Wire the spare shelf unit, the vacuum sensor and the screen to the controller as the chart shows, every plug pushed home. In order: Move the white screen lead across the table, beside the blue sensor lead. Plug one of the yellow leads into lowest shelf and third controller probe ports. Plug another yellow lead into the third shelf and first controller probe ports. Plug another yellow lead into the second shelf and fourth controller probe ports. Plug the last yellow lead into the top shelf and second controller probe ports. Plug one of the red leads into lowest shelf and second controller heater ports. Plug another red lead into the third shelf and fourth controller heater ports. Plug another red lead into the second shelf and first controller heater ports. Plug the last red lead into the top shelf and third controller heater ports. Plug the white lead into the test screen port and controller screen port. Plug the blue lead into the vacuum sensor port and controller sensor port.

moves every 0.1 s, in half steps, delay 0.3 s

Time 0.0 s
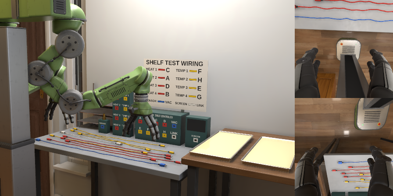C508 R495594597500600500412500548126t518426647i518574647m482574647r482426647e423556585 L387594669500600500588500452126t518574647i518426647m482426647r482574647e328555626

R498500499 L498500499
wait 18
R500498503500498500500
R505500518503492500500
R510504541505486496500
R514506571507488493500
R515504598507494490500
R509504623508498489500
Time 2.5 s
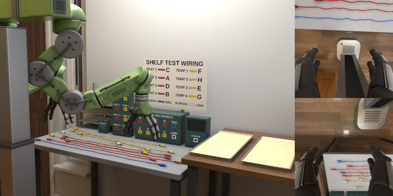C508 R496594601501600501410500544126t518426647i518574647m482574647r482426647e425557586 L387594669500600500588500452126t518574647i518426647m482426647r482574647e328555626

R500500644512500486500
R486496661516498487500
R468490668521498490500
R452486667522498493500
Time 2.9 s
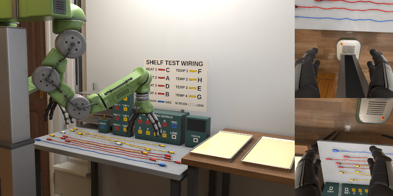C508 R498595625508599506409505541126t518426647i518574647m482574647r482426647e430563589 L387594669500600500588500452126t518574647i518426647m482426647r482574647e328555626

R440482653522498496500
R434480630521498498500
R438482603519498501500
R451486571513500502500
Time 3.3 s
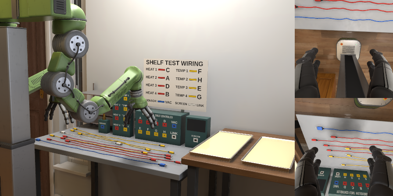C508 R490593659513597519409505541126t518426647i518574647m482574647r482426647e435568598 L387594669500600500588500452126t518574647i518426647m482426647r482574647e328555626

R471490538509500501500
hold
hold
R500498497
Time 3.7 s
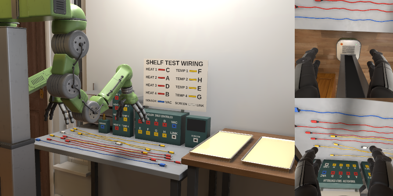C508 R480591675513595527409501541126t518426647i518574647m482574647r482426647e435569603 L387594669500600500588500452126t518574647i518426647m482426647r482574647e327555626

hold
L497500505500488500500
L487502525500452500500
L480504542500416500500
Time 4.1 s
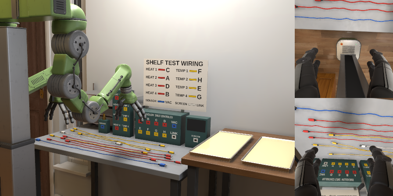C508 R480590676513595528409500540126t518426647i518574647m482574647r482426647e435569603 L387594669500600500588500452126t518574647i518426647m482426647r482574647e328555626

L477506550500400500500
L478506548502398501500e517512507
L476508544502398501500e514504508
L476508542502398501500e513500506
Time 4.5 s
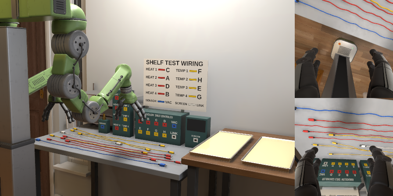C508 R480590676513595528409500540126t518426647i518574647m482574647r482426647e435569603 L384594675500600499600500490126t518574647i518426647m482426647r482574647e329556627

L478506538500398500500e511502508
L481506538500398500500e512502511
L483508535502398501500e511502512
L486506534502396501500e511500512
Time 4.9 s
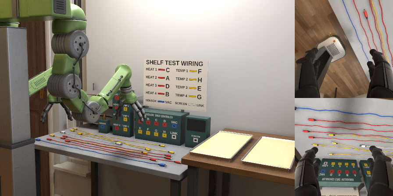C508 R480590676513595528409500540126t518426647i518574647m482574647r482426647e435569603 L379596686500600499575500566126t518574647i518426647m482426647r482574647e334558629

L489506534502396501500e510500514
L492506533502398501500e511500515
L493508531502398501500e512502518
L497506532501398498500e512502521
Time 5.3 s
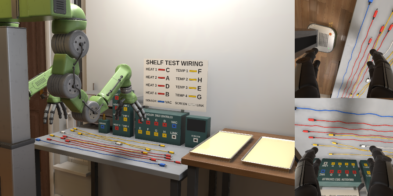C508 R480590676513595528409500540126t518426647i518574647m482574647r482426647e435569603 L377598692500600499520501598126t518574647i518426647m482426647r482574647e335558631

L498506535501396498500e514506525
L502506536500396500500e515508530
Re502500501 L504506537500398500500e518512534
Re500496500 L506506541502398501500e519514535
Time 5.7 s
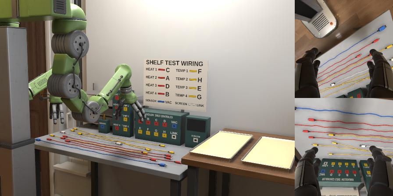C508 R480590676513595528409500540126t518426647i518574647m482574647r482426647e435569603 L376599699500600500450500587126t518574647i518426647m482426647r482574647e338558635

Re500494500 L506506543502398501500e518510537
L508506545500398500500
L507506546501398498500
L506506551503396500500e516506543
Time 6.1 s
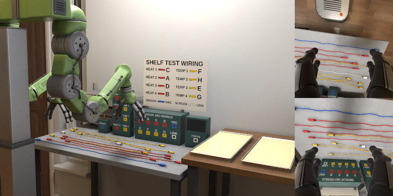C508 R480590676513595528409500540126t518426647i518574647m482574647r482426647e435569602 L377601709500600500402500522126t518574647i518426647m482426647r482574647e342561644

L507506553503398500500
L506504555501400498500
L503504551501410498500
L500502542500426500500
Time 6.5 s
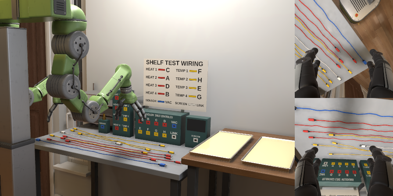C508 R480590676513595528409500540126t518426647i518574647m482574647r482426647e435569602 L379603719500600500413500451126t518574647i518426647m482426647r482574647e346562653

L500502524502454501500
L499500509503480500500
L499498502503494500500
L498498499
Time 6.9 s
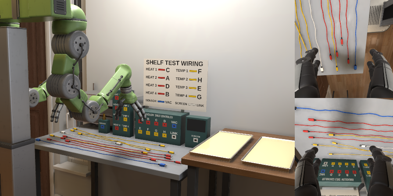C508 R480590676513595528409500540126t518426647i518574647m482574647r482426647e434569602 L379604728500600499448499415126t518574647i518426647m482426647r482574647e349564660

hold
hold
hold
hold
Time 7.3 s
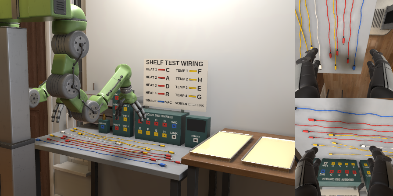C508 R480590675513595528409500540126t518426647i518574647m482574647r482426647e434569602 L379604729500600500452500412126t518574647i518426647m482426647r482574647e349564661

hold
L498496496
hold
hold
hold
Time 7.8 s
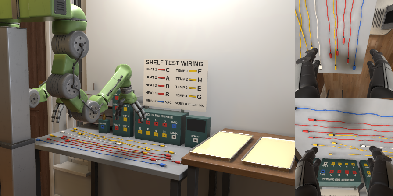C508 R480590676513595528409500540126t518426647i518574647m482574647r482426647e434569602 L379604729500600500452500412126t518574647i518426647m482426647r482574647e349564661

B502499500
B509492500
B521482500
B533472500
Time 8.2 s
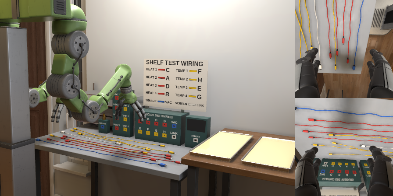C508 R480590676513595528409500540126t518426647i518574647m482574647r482426647e435569602 L379604729500600500452500412126t518574647i518426647m482426647r482574647e349564661

B540466500
L515504503499500502500 B542464500
L506502502 B539467500
B531475500
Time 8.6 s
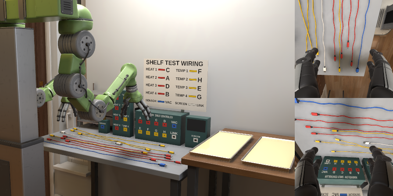C508 R490589679513595528409501540126t518426647i518574647m482574647r482426647e444569606 L389603733501600501452501412126t518574647i518426647m482426647r482574647e358564665

B517486500
R481490492501500498500
hold
hold
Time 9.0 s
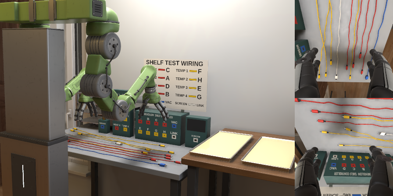C508 R512591688512595528409500540126t518426647i518574647m482574647r482426647e464569613 L411604741499600500452499412126t518574647i518426647m482426647r482574647e379564672

hold
hold
hold
hold
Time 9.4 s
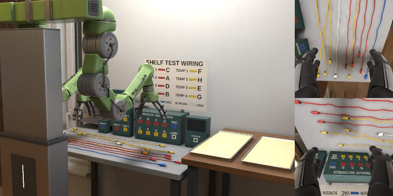C508 R508589686513595529408501540126t518426647i518574647m482574647r482426647e464569613 L407603739501600500452501412126t518574647i518426647m482426647r482574647e379564672

hold
hold
hold
R498500499 L498500499
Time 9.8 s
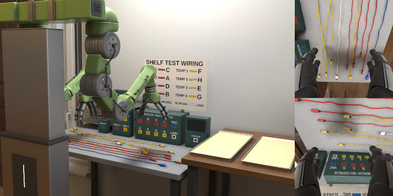C508 R510591687512595528409500540126t518426647i518574647m482574647r482426647e464569614 L410604741500600500452500412126t518574647i518426647m482426647r482574647e379564673

R502510501e502510504 L502510501e500510503
R502524501e502522501 L503522500e500522503
R501530498e502532501 L501530498e502532501
R500524497e502526501 L500524497e500526500
